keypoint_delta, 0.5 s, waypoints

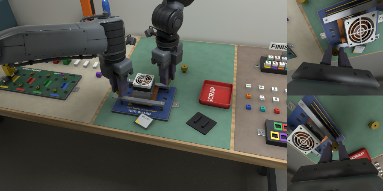R 47 534 669, 0 100 0, 68 0 73, 23. L -107 534 621, 0 100 1, 73 1 -68, 23. Base. Camera 608, -4 67 74, 100 6 0

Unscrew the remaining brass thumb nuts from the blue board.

R508490506514500518486500482 L501489516481501512520501485
